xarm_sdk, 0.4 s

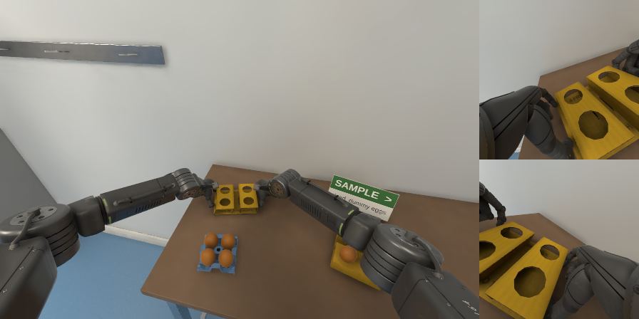R 679 -1 7, -5 33 -94, 99 14 0, 38, tips 11 4 96, 13 74 97, 5 37 63, -8 33 55, -18 33 51. L 656 152 21, 6 -33 -94, -99 -16 0, 38, tips 11 -5 96, 13 -74 97, 5 -37 62, -8 -34 55, -18 -33 50. Base. Camera 141 9 570, 81 8 -58, 10 -100 0
right.set_servo_cartesian([679.0, -0.8, 7.3, -179.8, -19.4, 98.1])
right.set_gripper_position(406)
right.move_thumb(11.0, 4.4, 95.8)
right.move_index(13.1, 74.5, 96.8)
right.move_middle(5.1, 36.5, 62.9)
right.move_ring(-8.4, 33.3, 55.4)
right.move_little(-18.2, 32.8, 50.6)
left.set_servo_cartesian([655.5, 152.5, 21.5, -179.9, -19.5, -80.8])
left.set_gripper_position(403)
left.move_thumb(11.2, -4.6, 95.8)
left.move_index(13.3, -74.3, 96.8)
left.move_middle(5.3, -36.6, 62.4)
left.move_ring(-8.3, -34.1, 55.3)
left.move_little(-17.9, -32.9, 49.9)
base.move(0.0, 0.0, 0.0)

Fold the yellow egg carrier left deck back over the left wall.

right.set_servo_cartesian([678.9, 1.8, 7.1, -179.8, -19.9, 98.1])
right.set_gripper_position(380)
right.move_thumb(30.8, 5.4, 94.3)
right.move_index(18.8, 71.9, 97.6)
right.move_middle(5.3, 36.5, 63.2)
right.move_ring(-8.5, 33.2, 55.4)
right.move_little(-17.6, 32.9, 50.9)
left.set_servo_cartesian([655.6, 152.0, 20.5, -180.0, -20.0, -81.8])
left.set_gripper_position(402)
left.move_thumb(32.2, -4.6, 94.8)
left.move_index(17.4, -72.8, 98.4)
left.move_middle(5.3, -36.6, 62.5)
left.move_ring(-8.4, -33.3, 55.4)
left.move_little(-17.7, -32.9, 49.9)
